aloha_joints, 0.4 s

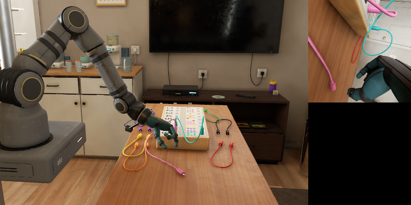R joints -66 43 -27 120 -105 37 99, 474 153 77, 41 -67 -62, 86 52 0, 16, tips 13 19 104, 13 59 105, 5 36 62. Torso joints 577. Base. Camera 511 -736 465, -10 96 -26, 99 10 0
[-1.156, 0.743, -0.463, 2.103, -1.831, 0.640, 1.735, 0.20, 0.013, 0.019, 0.104, 0.013, 0.059, 0.105, 0.005, 0.036, 0.062, 0.577, 0.000, 0.000, 0.000]

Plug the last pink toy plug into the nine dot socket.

[-1.076, 0.926, -0.439, 2.060, -2.074, 0.681, 1.987, 0.20, 0.013, 0.019, 0.105, 0.013, 0.060, 0.105, 0.005, 0.036, 0.063, 0.577, 0.000, 0.000, 0.000]
